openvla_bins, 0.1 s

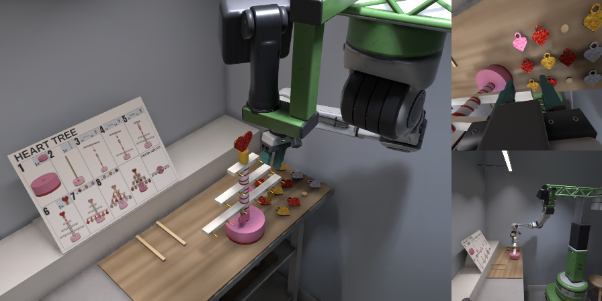R 145 52 1323, -15 87 47, 76 -20 62, 49. Base. Camera 962, -4 -81 -58

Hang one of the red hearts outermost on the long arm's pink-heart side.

125 139 134 122 130 115 134 128 128 128
